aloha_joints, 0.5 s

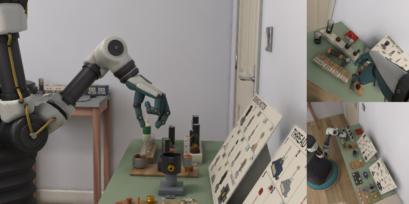R joints 8 2 129 -23 -101 32, 400 -305 113, 0 -1 -100, 75 -67 0, 25, tips 15 27 125, 24 67 125, 6 67 126, -10 40 66, -21 39 60. Torso joints 249. Base. Camera -418 -1202 357, 67 73 -15, 74 -68 1
[0.141, 0.034, 2.260, -0.399, -1.760, 0.553, 0.26, 0.015, 0.027, 0.125, 0.024, 0.067, 0.125, 0.006, 0.067, 0.126, -0.010, 0.040, 0.066, -0.021, 0.039, 0.060, 0.249, 0.000, 0.000, 0.000]

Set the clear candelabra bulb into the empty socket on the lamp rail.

[0.056, 0.019, 2.211, -0.406, -1.641, 0.617, 0.27, 0.015, 0.027, 0.125, 0.024, 0.068, 0.126, 0.006, 0.067, 0.126, -0.010, 0.040, 0.066, -0.021, 0.040, 0.059, 0.249, 0.000, 0.000, 0.000]
